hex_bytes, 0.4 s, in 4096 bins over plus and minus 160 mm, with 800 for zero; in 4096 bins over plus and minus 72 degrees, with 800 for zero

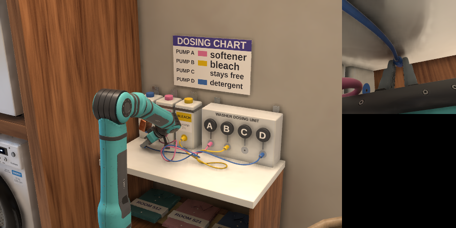R -160 835 1926, -63 67 40, -53 1 -85, 16. Camera 859, -1 33 94, 100 3 0

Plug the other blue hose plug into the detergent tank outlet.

64B7BC73FA068019CBFF1
